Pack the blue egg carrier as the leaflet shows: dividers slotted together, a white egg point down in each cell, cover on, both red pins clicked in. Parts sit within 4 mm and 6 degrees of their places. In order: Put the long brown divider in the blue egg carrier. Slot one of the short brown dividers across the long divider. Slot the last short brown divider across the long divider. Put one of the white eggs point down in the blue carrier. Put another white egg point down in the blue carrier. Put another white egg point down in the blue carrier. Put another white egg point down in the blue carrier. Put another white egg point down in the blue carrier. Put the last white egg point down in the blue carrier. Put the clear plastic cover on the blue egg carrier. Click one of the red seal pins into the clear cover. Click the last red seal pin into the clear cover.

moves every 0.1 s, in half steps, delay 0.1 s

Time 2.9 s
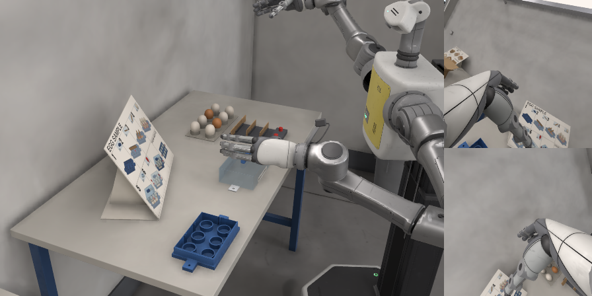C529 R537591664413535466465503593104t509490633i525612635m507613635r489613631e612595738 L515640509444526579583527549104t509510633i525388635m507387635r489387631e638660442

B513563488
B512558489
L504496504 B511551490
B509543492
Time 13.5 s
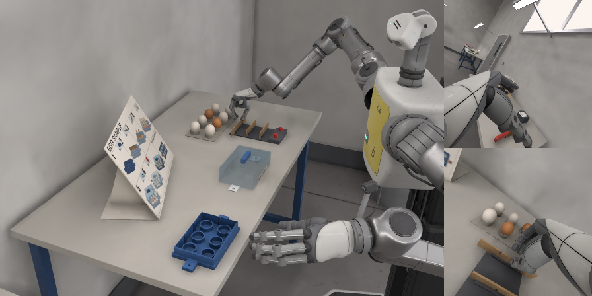C529 R520717713492600504408492539014t516536634i525566635m506566635r489543571e622621709 L526640420415526545551527581104t509510633i525388635m507387635r489387631e664663411

hold
hold
R500512500
R500524500
R500528500500498500500
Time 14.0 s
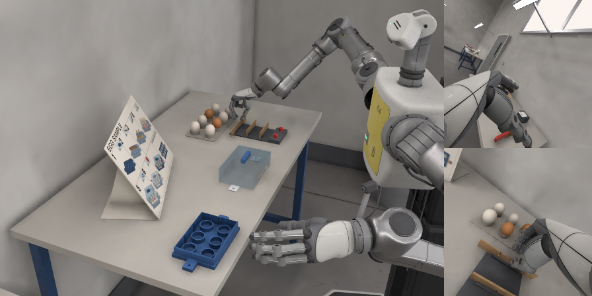C529 R520718713492600503408492539014t516536634i525566635m506566635r489543571e621622709 L526640420415526545551527581104t509510633i525388635m507387635r489387631e664663411

R502526500
R502518498
R502510500
hold
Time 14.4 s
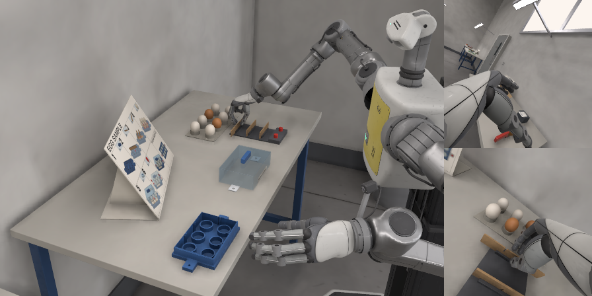C529 R520723713493600503408492538014t516536634i525566635m506566635r489543571e619625709 L526640420415526545551527581104t509510633i525388635m507387635r489387631e664663411

hold
hold
Rt501504500i500497500m500496500
Rt501506500i500496500m500495500
Ri500496500m500495500
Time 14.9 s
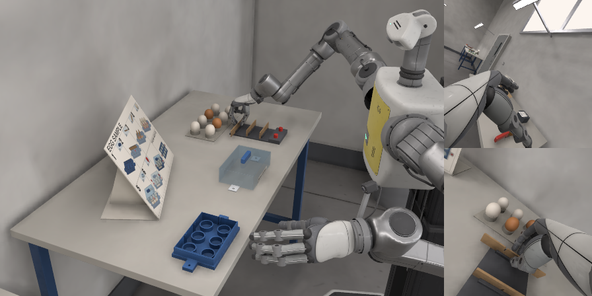C529 R520724713492600503408492538010t516538634i526564635m506564636r489543571e619625709 L526640420415526545551527581104t509510633i525388635m507387635r489387631e664663411

Rt501505500i500495500m500495500
Rt501504500i500495500m500495500
Rt501504500i500495500m500495500
Rt500502499i500499500m500499499
